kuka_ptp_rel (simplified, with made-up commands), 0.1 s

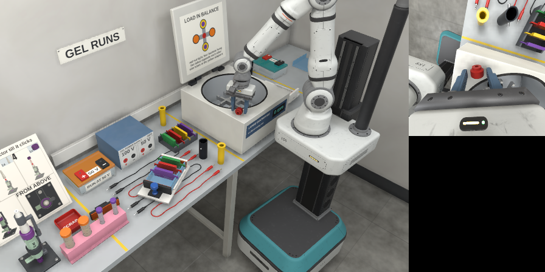R joints 47 4 141 -1 36 106, 266 -227 211, -1 0 -100, 46 -89 0, 44. Torso joints 537. Base. Camera 1206 674 1117, -49 -60 -63, -77 64 0

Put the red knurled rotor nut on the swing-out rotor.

PTP_REL {A1 3.09, A2 -0.19, A3 0.57, A4 7.51, A5 -0.16, A6 -9.24}
